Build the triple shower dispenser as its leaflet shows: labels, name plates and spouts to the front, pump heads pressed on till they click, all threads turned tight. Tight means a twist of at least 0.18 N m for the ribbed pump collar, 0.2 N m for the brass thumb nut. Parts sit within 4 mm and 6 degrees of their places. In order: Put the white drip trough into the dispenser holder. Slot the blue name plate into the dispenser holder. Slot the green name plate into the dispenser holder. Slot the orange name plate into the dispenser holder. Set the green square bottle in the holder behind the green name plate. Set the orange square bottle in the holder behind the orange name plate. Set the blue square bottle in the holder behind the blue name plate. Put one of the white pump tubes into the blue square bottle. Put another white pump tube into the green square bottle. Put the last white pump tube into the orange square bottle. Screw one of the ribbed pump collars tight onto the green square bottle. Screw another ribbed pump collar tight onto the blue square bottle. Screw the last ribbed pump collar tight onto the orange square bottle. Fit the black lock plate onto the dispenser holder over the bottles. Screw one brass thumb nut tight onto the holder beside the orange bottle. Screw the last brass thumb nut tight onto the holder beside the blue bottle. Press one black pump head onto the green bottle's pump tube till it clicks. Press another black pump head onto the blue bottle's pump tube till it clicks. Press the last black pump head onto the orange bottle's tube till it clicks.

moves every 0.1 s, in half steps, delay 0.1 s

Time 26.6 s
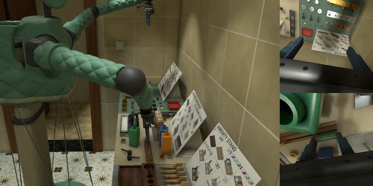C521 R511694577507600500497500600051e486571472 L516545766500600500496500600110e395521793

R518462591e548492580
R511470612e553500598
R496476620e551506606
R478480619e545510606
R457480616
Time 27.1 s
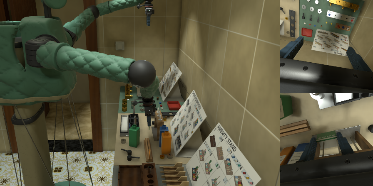C521 R513685604507600500497501600051e496569490 L516545766500600500496500600110e395521793

R441484605
R426488594
R412492584
R399500573502498500500
R402508555
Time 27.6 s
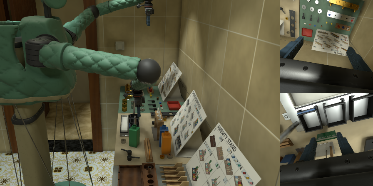C521 R498682628507600500497500600051e504573514 L516544765500600500497500600110e395520793

R422524536e507532558
R451536518e502536542
R478526503e499526522
R492508498
hold
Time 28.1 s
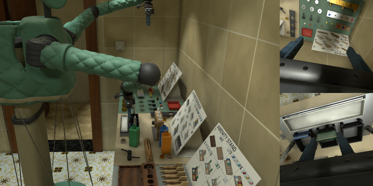C521 R482688637507600500496500600051e505580525 L516544766500600500496500600110e396520793

hold
R498516498
R498534498500502500500
R498542498
R500536498
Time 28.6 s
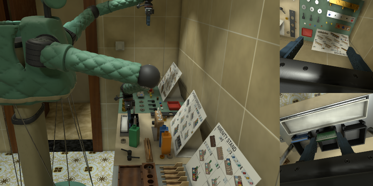C521 R481693637507600500497500600051e505582526 L516545766500600500496500600110e395520793

R498524498
R496512496
R498502498
hold
hold
